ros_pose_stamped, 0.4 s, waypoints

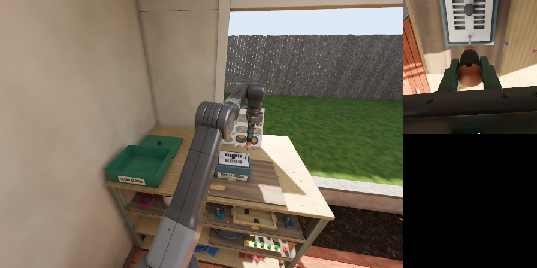R 448 -580 1147, 0 -1 -100, 86 -51 0, 31. Camera -87 -42 1577, 77 -36 -52, -43 -90 0
pose: {position: {x: 0.4478, y: -0.5798, z: 1.1466}, orientation: {x: 0.869, y: 0.495, z: -0.003, w: 0.002}}
gripper: {position: 0.0310}

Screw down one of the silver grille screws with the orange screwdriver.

pose: {position: {x: 0.4492, y: -0.5814, z: 1.1425}, orientation: {x: 0.989, y: 0.147, z: -0.002, w: 0.002}}
gripper: {position: 0.0213}
